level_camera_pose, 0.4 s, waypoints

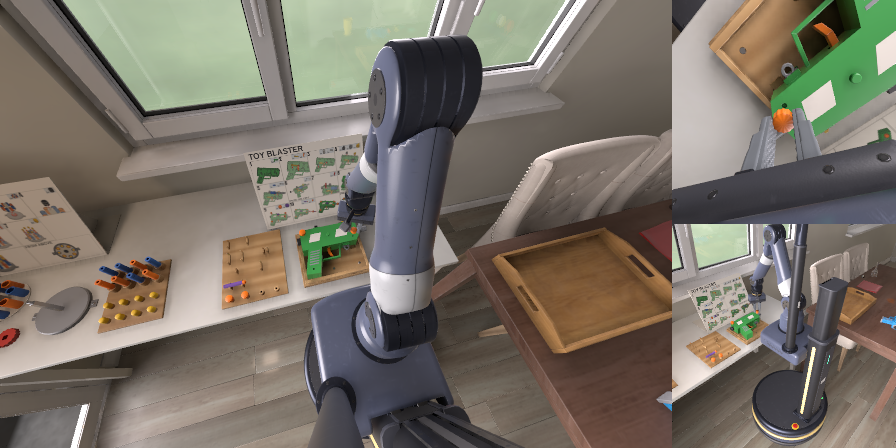R 62 661 394, 0 100 0, -99 0 17, 21. Base. Head -13 58. Camera 1519, 0 85 53, 100 0 0
R516665349500600500401500517021 B500500500 E500500

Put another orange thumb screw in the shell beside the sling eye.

R516667349500600500401500516012
